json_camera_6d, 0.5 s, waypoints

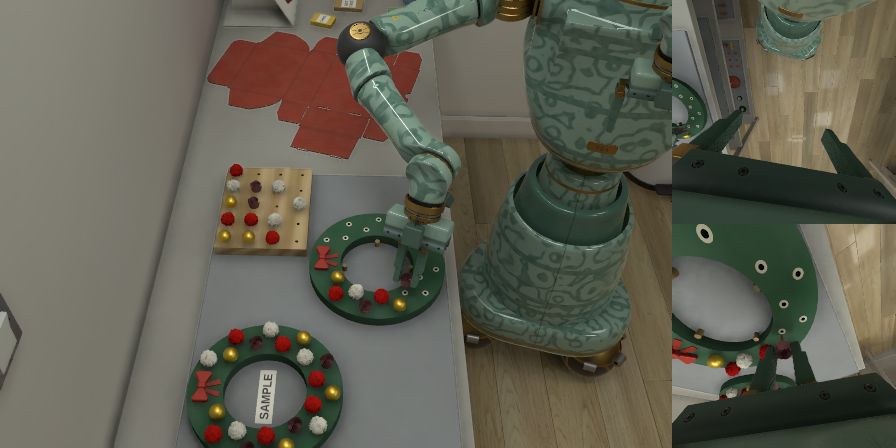R 126 94 1305, -17 90 41, 91 30 -28, 22. L 520 -156 1217, 0 67 74, 96 21 -19, 110. Base. Camera 1105, 0 -67 -74
{"right": {"position": [0.126, 0.094, 1.305], "rotation": [0.371, -0.322, 0.871, 0.912, 0.301, -0.277], "gripper": 0.022}, "left": {"position": [0.520, -0.156, 1.217], "rotation": [0.281, -0.709, 0.647, 0.960, 0.208, -0.188], "gripper": 0.110}, "base": [0.000, 0.000, 0.000]}

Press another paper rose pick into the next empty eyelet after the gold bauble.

{"right": {"position": [0.126, 0.113, 1.325], "rotation": [0.371, -0.322, 0.871, 0.913, 0.301, -0.277], "gripper": 0.016}, "left": {"position": [0.520, -0.156, 1.217], "rotation": [0.281, -0.709, 0.647, 0.960, 0.208, -0.188], "gripper": 0.110}, "base": [0.000, 0.000, 0.000]}
